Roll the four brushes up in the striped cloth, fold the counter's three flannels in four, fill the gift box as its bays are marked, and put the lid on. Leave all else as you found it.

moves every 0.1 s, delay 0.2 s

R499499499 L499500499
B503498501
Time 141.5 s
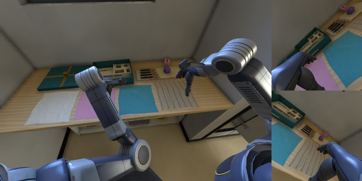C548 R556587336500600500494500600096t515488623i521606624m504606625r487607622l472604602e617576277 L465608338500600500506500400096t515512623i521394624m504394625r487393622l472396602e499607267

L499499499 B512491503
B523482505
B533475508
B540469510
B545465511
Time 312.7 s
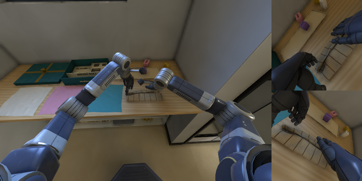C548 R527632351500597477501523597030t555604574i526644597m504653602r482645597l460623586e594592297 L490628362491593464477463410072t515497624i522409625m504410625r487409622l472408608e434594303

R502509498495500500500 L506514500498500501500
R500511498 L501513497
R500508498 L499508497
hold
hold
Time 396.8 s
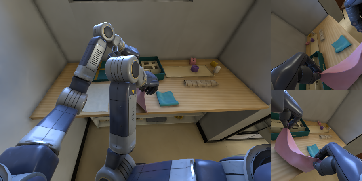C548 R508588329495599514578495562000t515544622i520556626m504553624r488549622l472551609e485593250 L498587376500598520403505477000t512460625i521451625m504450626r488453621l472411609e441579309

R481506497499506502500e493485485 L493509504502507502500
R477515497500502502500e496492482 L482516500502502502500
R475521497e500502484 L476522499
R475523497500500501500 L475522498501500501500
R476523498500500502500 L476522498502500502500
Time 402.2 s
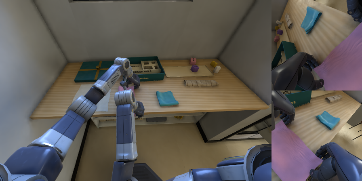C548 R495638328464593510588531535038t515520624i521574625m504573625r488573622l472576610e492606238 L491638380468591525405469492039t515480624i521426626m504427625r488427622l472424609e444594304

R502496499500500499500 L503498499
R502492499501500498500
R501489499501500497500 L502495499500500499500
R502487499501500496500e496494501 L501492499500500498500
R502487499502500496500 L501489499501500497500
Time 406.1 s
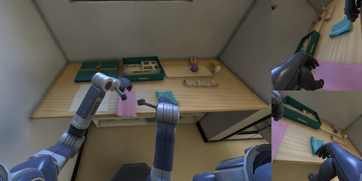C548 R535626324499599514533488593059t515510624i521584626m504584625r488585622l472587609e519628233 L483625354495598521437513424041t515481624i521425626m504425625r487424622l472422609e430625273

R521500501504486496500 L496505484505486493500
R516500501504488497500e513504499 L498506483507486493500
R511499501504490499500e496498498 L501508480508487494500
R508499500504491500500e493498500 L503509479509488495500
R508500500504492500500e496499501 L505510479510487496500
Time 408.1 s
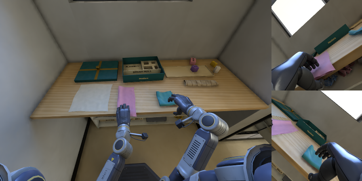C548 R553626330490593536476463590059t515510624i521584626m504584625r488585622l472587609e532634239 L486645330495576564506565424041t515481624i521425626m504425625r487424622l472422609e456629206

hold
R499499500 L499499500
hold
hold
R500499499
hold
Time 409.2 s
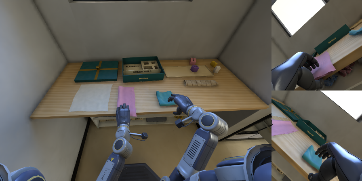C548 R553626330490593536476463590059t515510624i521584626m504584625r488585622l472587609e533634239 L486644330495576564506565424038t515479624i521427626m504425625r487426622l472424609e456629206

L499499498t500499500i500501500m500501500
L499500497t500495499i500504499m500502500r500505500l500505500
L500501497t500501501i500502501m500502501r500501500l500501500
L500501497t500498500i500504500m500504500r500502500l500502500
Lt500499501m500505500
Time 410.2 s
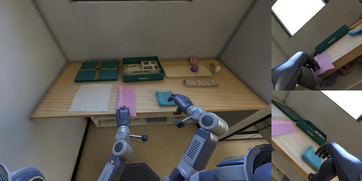C548 R553626330490593536476463590059t515510624i521584626m504584625r488585622l472587609e533634239 L486644328495576564506565424018t515469624i521437625m504436625r487437622l472435609e457628204

L500498497
L500499497t501490497l500501500
L500499497i500507498m500502500r500501500
L500498497l500501500
L500498497t501492497i500509498m500503500r500502500l500502500
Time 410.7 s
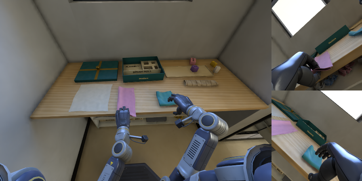C548 R553626330490593536476463590059t515510624i521584626m504584625r488585622l472587609e533634239 L486643327495576565506565424001t516456620i520441624m504439624r487441622l473439609e457628203

L500497498r500502500
Lm500504499r500502500l500502500
Lt501490496i500510497r500502500
Lr500502500l500502500
Lm501503499
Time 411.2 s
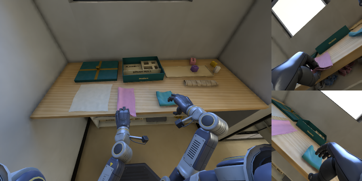C548 R553626330490593536476463590059t515510624i521584626m504584625r488585622l472587609e533634239 L486642326495576564506565424000t517456621i521442625m504441624r487443622l473442609e457627202

L500499499
Lt500489496m500504499r500501500
hold
Li499511497r500501500l500501500
Lt500488495i499511496r500502500
Li499512496
Lm501504499l500501500
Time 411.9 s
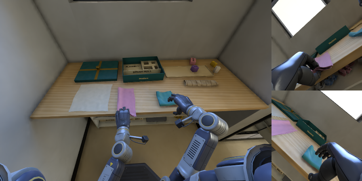C548 R553626330490593536476463590059t515510624i521584626m504584625r488585622l472587609e533634239 L486642326495576564506565424000t517457622i521442625m504442624r487445622l472443609e457627202

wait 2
Lt500487495m500504498
L499497499498499500500
L499494498496499500500
L500490498495500500500i499513495r500501499l500501500
L500486499494500500500t500487494m500505498
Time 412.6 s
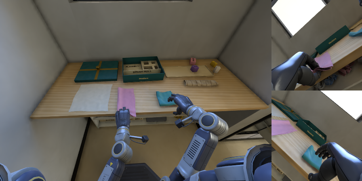C548 R553626330490593536476463590059t515510624i521584626m504584625r488585622l472587609e533634239 L486642326495577563506564423000t517456622i521442625m504442625r487446622l472445609e457627202

L500483499492500499500
L500482499490500499500e498510524
L500482499489500499500
L501483500489501499500
L499490498489501499500e464515562
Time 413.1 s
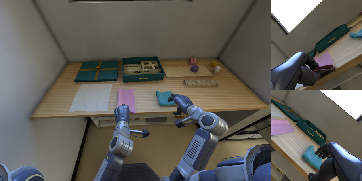C548 R553626330490593536476463590059t515510624i521584626m504584625r488585622l472587609e533634239 L486634326495586550508550414000t517456622i520442625m504443624r487447621l472446609e456632214

L498493498490500500500e450508573
L499491500492500499500e459498571
L499489501493500499500e474492561
L500488500491499500500e485488556
L501486500489499500500e493485553
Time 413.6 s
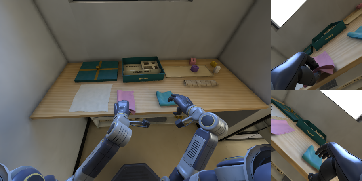C548 R553626330490593536476463590059t515510624i521584626m504584625r488585622l472587609e533634238 L486628325497594534507534406000t517457622i520442625m504443624r487447621l472446609e437635249

L500486500488500499500e499484546
L499487500489500499500
L500488500490500499500
L500489500491500499500
L500491500493500500500
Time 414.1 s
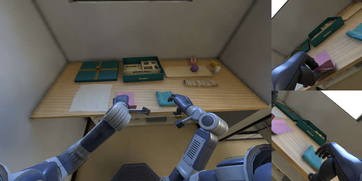C548 R553626330490593536476463590059t515510624i521584626m504584625r488585622l472587609e532634238 L486622325498599516508516402000t517457622i520442625m504443624r487447621l472446609e435628269

L500494500495500500500
hold
hold
hold
hold
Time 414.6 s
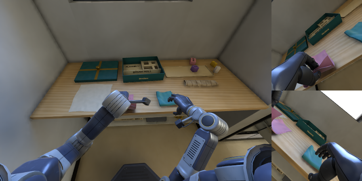C548 R553626330490593536476463590059t515510624i521584626m504584625r488585622l472587609e532634238 L486618325499600505508505400000t517457622i520442625m504443624r487447621l472446609e437624278

L499499503499500500500
L498499508498500500500
L498499513497500499500
L497500515497500499500
L496500517496500500500
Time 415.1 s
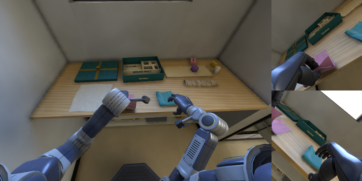C548 R553626330490593536476463590059t515510624i521584626m504584625r488585622l472587609e532634238 L486618327499600502508502400000t517457622i520442625m504443624r487447621l472446609e437622279

L496499520496500500500
L497500520496500499500
L496502519495500499500
L496504519495500499500
L497506519495500499500
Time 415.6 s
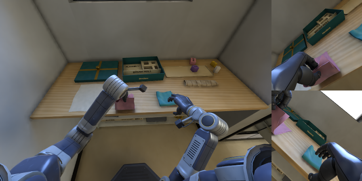C548 R553626330490593536476463590059t515510624i521584626m504584625r488585622l472587609e532634238 L484619338501600494508494401000t517457622i520442625m504443624r487447621l472446609e437618285

L497508518496500500500
L497510517496499500500
L497511517495500499500
L497512516495500499500
L497513515495500500500
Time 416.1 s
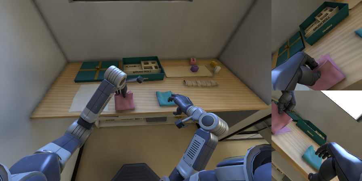C548 R553626330490593536476463590059t515510624i521584626m504584625r488585622l472587609e532634238 L482623348501599484509484402000t517457622i520442625m504443624r487447621l472446609e438615288

L497513514495500500500i500512496
L498515513495500499500e499494506
L498516510495500499500
L498516508495500500500t501486494
L499515506496500500500r500501500
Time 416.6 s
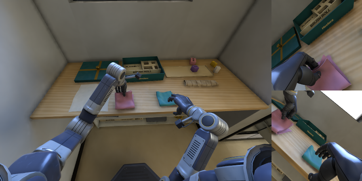C548 R553626330490593536476463590059t515510624i521584626m504584625r488585622l472587609e532634238 L481631355502596474508474404000t517457622i521442625m504443624r487447621l472446609e438613291

L499512504497500500500
L500508502498500500500i499512495
L500504501
hold
hold
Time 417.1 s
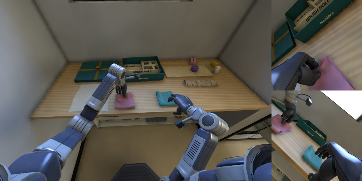C548 R553626330490593536476463590059t515510624i521584626m504584625r488585622l472587609e533634238 L480638359502594466508466406000t517457622i521443625m504443624r487448621l472446609e439611292

hold
L500499500t500489496i499510497m500502499r500498501l500498500
Lt499503500i500498499m500493500r500491501l499491501
L500498501499500499500t498520502i500486500m500484501r500479501l499482501
L500497502t498526502i500482500r501482500l500479500
Lt499523502i500484501m500487501r501489499
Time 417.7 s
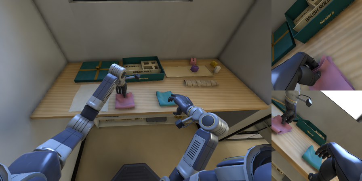C548 R553626330490593536476463590059t515510624i521584626m504584625r488585622l472587609e533634238 L480638359503594466508466406008t516461622i521439625m504437625r487439622l471437610e439611293

L500498501t500511501i500492500r500492499l501492499
L499498501
L499498501
L500498501
L500498502
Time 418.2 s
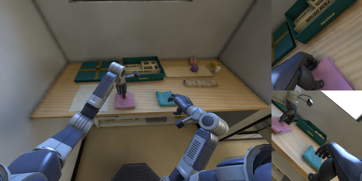C548 R553626330490593536476463590059t515510624i521584626m504584625r488585622l472587609e533634238 L480637361503594465508465407044t515483625i521424625m504424626r487423621l472422609e440610294

hold
L500497501
L500494501502499500500
L499490500503499500500
L498485499504500501500
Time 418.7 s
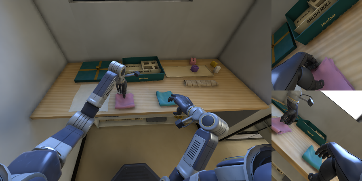C548 R553626330490593536476463590059t515510624i521584626m504584625r488585622l472587609e533634238 L480636362504594467508466406044t515483625i521423625m504424626r487423621l472421609e440609294

L498481499505500501500
L496480495507501500500
L493481491510501500500
L490486486512502501500
L488490481513503501500
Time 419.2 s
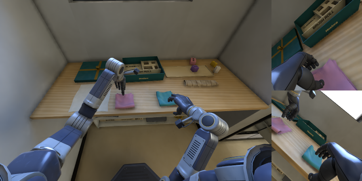C548 R553626330490593536476463590059t515510624i521584626m504584625r488585622l472587609e532634238 L478626361502598479508479403044t515483625i521423625m504424626r487423621l472421609e437610293

L487492479513504500500
L487493479513504500500
L487494481512503501500e488517473
L489495483511502501500e490515475
L491496486508502500500
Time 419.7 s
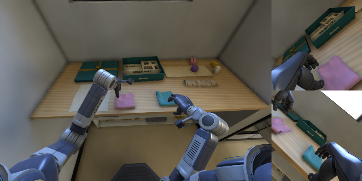C548 R553626330490593536476463590059t515510624i521584626m504584625r488585622l472587609e533634238 L471622351501600504502504400044t515483625i521423625m504424626r487423621l472421609e430621278

L494497489506502500500
L497498494
hold
hold
hold
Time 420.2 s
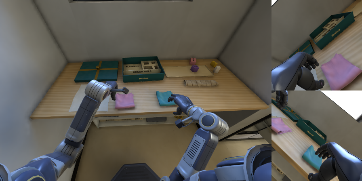C548 R553626330490593536476463590059t515510624i521584626m504584625r488585622l472587609e533634239 L468621347501599514499514401044t515483625i521423625m504424626r487423621l472421609e429626271

B500506500
B500517500
B500529500
B500540501
B499550501
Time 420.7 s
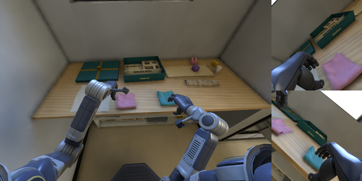C548 R552626330489593536476463590059t515510624i521584626m504584625r488585622l472587609e531634238 L467621347500599513499513401044t515483625i521423625m504424626r487423621l472421609e427626271

B499556501
B500560501
B500562501
L500500500 B500562501
B499559501
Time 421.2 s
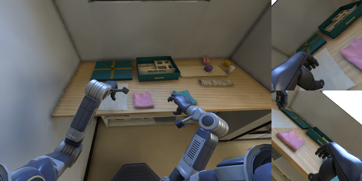C548 R553626330490593536476463590059t515510624i521584626m504584625r488585622l472587609e533634238 L468621347501599514499514401044t515483625i521423625m504424626r487423621l472421609e429626271

B499554501
B500547500
B500539500
B500528501
B500516501
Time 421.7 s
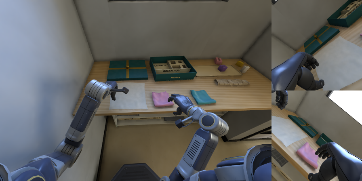C548 R553626330490593536476463589059t515510624i521584626m504584625r488585622l472587609e534634239 L469621348501599514499514401044t515483625i521423625m504424626r487423621l472421609e430626271

hold
hold
hold
hold
hold
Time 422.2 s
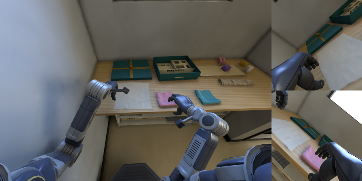C548 R553626330490593536476463590059t515510624i521584626m504584625r488585622l472587609e533634238 L468621347500599514499514401044t515483625i521423625m504424626r487423621l472421609e428626271

hold
hold
hold
hold
B500494500
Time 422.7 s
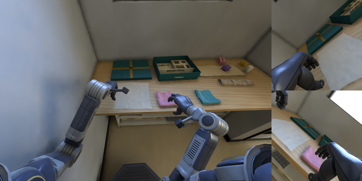C548 R553626330490593536476463590059t515510624i521584626m504584625r488585622l472587609e533634238 L468621347501599513499513401044t515483625i521423625m504424626r487423621l472421609e429626271

B500481499
B500466499
B499454498
B499448498
B500449498
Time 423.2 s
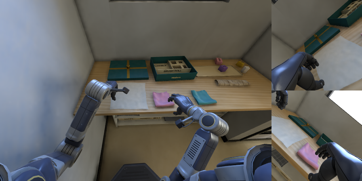C548 R554626330490593536476463590059t515510624i521584626m504584625r488585622l472587609e535634238 L469621347501599514499514401044t515483625i521423625m504424626r487423621l472421609e430625271

B500456498
B500468499
B500484500
hold
hold
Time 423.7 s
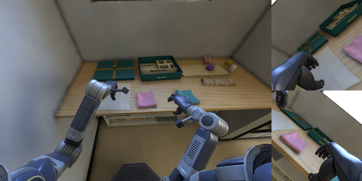C548 R552626330489593536476463590059t515510624i521584626m504584625r488585622l472587609e530634238 L467621347500599513499513401044t515483625i521423625m504424626r487423621l472421609e426626271

hold
hold
hold
hold
hold
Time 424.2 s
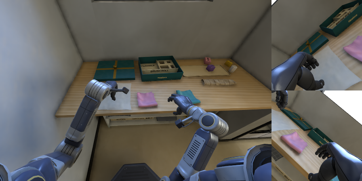C548 R553626330490593536476463590059t515510624i521584626m504584625r488585622l472587609e533634238 L468621347501599513499513401044t515483625i521423625m504424626r487423621l472421609e429626271

hold
R496500499502499501500t500495500i500505500m500505500r500504500l501502500 L497500498501500500500t500504500i500496500m500496500r500496500l500496500
R493502498505497502500t500493500i500507500m500507500r500507500l501504499 L495501496503501500500t500512500i500488500m500488500r500488500l500488499
R489503497507495502500l501504499e465487500 L492501495504501500500t500517500i500483500m500483500r500483500l500484497
R486503497508495503500l500504499e462484502 L489502494504501500500
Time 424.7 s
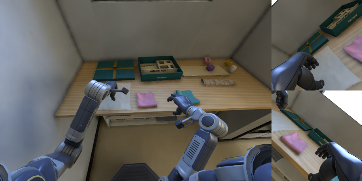C548 R551626330487591539474459588067t515506624i521589626m504588625r488589622l473589609e527632238 L467621347501599516498516401052t515486625i521419625m504419626r487419621l472417609e428627269

R484504498510494504500e462481503 L488502493505502500500
R483505498511493504500e466480503 L487502493506502500500l500498500
R483505497511493504500e471481505 L487503493507501500500
R483504497510493504500e476484505 L487503493506501500500
R481504499508495503500e482485500 L487503493505502500500
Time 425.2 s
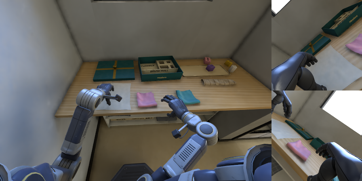C548 R542628329476581553468442575073t515503624i521591626m504591625r488592622l473591608e508622240 L460622344501597526496526403079t515500625i521406625m504406626r487406621l472404607e431632255

R478504500506496502500 L486504493505501500500
R474502501502498500500e481482493 L486505492505500499500
R472501503499500499500e474473498 L486505492505501500500
R471500504497501499500e475472495 L486505493505501500500
R471500504497501499500e481475489 L486505494504500500500
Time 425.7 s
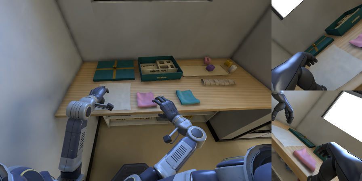C548 R530630330470576558465435568073t515503624i521591626m504591625r488592622l473591608e499614238 L453625341502594534494534406079t515500625i521406625m504406626r487406621l472405607e437636243

R472500503497501498500 L486505493504500500500
R472500503497502499500 L486504493505500500500
R472500503498501499500 L486505493504500499500
R471500503498501499500 L486505493504500499500
R472501504497501499500 L486505494504500500500
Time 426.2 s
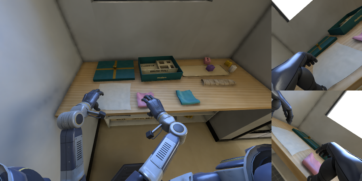C548 R512631333474580554465440572073t515503624i521591626m504591625r488592622l473591608e488598231 L444628338503590543494543410079t515500625i521406625m504406626r487406621l472405607e451636230

R474500504498501499500e491479493 L487505494504500500500
R484499502499501499500 L493503496
hold
hold
R502500499
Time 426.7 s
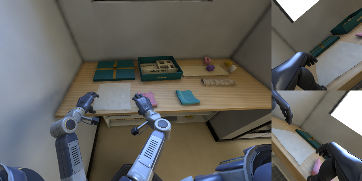C548 R502631334477582552466443575073t515503624i521591626m504591625r488592622l473591608e485589227 L439630336504588547494547412079t515500625i521406625m504406626r487406621l472405607e458635227

hold
hold
R501500499
R502500499 L502499499
hold
hold
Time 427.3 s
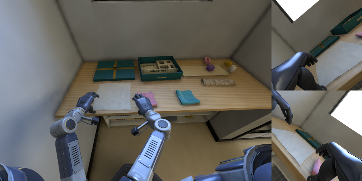C548 R502631334476582552466443575073t515503624i521591626m504591625r488592622l473591608e485590227 L439630336504588547494547412079t515500625i521406625m504406626r487406621l472405607e457635227

hold
Re497494504
Re491483512
Re488476517
Re489474520
R499500499e491475518 L500500499
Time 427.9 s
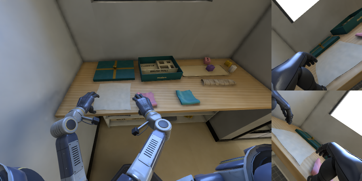C548 R502631334476582552466443575073t515503624i521591626m504591625r488592622l473591608e481583232 L439630336504588547494547412079t515500625i521406625m504406626r487406621l472405607e457635227

R489500501499500500500e495481505 L495502497502500500500
R477500502498501499500e498483491 L490504494504501500500
R474503501498501499500e499487487 L488508492505501500500
R476508499499501500500e500491493 L489512491506500500500
R484516496504501502500e504511488 L494518490508500499500
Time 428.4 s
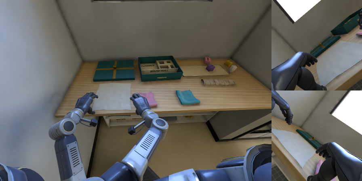C548 R495632335478583550466445576073t515503624i521591626m504591625r488592622l473591608e479573233 L436631335504586551493551414079t515500625i521406625m504406626r487406621l472405607e462634225

R494523493508500503500e510534481 L498525490510500499500
R500525493508500503500e512537484 L499526492509500500500
R501524496506500503500 L501523496506500500500
R501519500 L501518500503500500500
R501514503 L500514502
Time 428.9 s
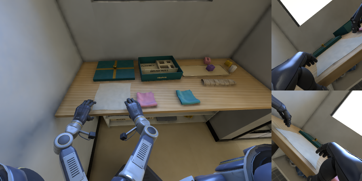C548 R489642333475578558469437571073t515503624i521591626m504591625r488592622l473591608e483586226 L433643331505577563494563423079t515500625i521406625m504406626r487406621l472405607e473630219

R501507502 L500508502
R501502500
hold
hold
hold
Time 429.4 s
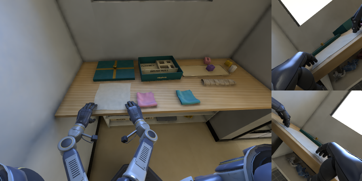C548 R489648334474577559469436570073t515503624i521591626m504591625r488592622l473591608e485589227 L433648332505576564494564424079t515500625i521406625m504406626r487406621l472405607e473630219

hold
hold
R500498500 L501499499
hold
hold
hold
